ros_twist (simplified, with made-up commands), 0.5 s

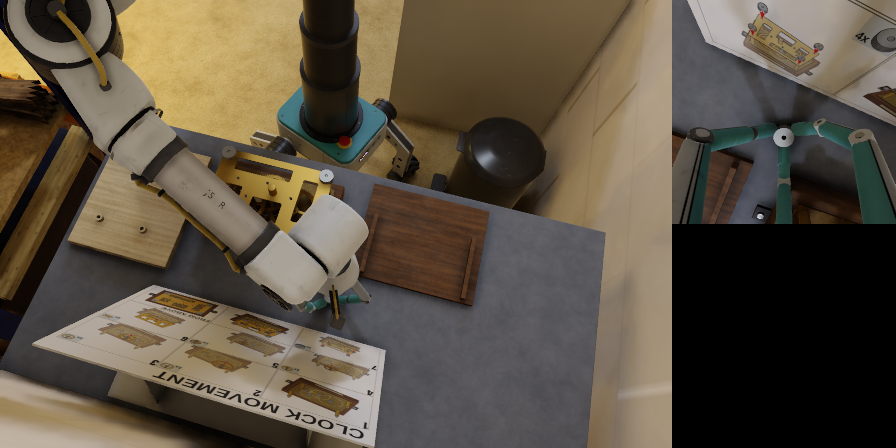R 427 -545 -6, 0 -1 -100, -96 -26 0, 19, tips 0 -16 199, 14 8 199, -13 8 199. Base. Camera 573 -717 872, -23 30 -93, 79 61 0

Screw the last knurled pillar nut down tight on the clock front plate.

twist: {linear: {x: -0.001, y: 0.000, z: 0.138}, angular: {x: 0.00, y: 0.00, z: 0.00}}
gripper: {position: 0.004}
thumb: {thumb_x: 0.000, thumb_y: 0.000, thumb_z: 0.000}
index: {index_x: 0.000, index_y: 0.000, index_z: 0.000}
middle: {middle_x: 0.000, middle_y: 0.000, middle_z: 0.000}
cmd_vel: {linear: {x: 0.000, y: 0.000}, angular: {z: 0.000}}
